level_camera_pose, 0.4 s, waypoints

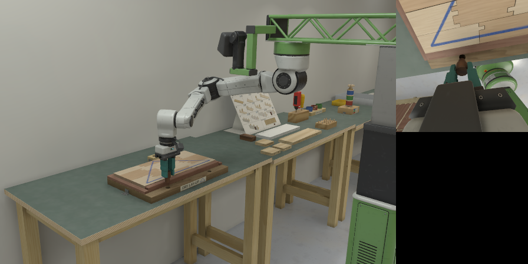R -118 583 1513, 0 100 0, 68 0 74, 27. Base. Camera 677, 0 26 97, 100 -1 0
R470646628500600500568500574027 B500500500

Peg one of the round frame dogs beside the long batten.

R471646628500600500568500574000
